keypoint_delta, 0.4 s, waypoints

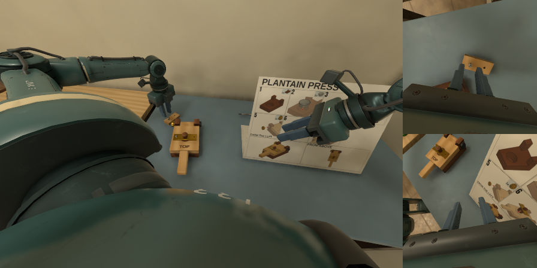R 236 277 255, -48 80 35, 62 2 79, 38. L -165 403 499, 0 100 2, 54 -2 84, 24. Base. Head 42 48. Camera 465, 0 74 67, 100 0 0

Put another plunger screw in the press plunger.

R500500500 L501504501501500499501499499 B500500500
